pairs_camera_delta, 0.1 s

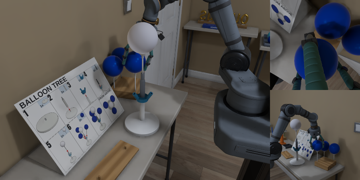R -2 -132 1061, -29 79 54, -81 -50 31, 107. Base. Camera 1440, -1 -85 -53

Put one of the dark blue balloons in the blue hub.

position x=-11 y=-23 z=-24 rotation rx=+1.0 ry=+0.9 rz=-0.6 grip=-2
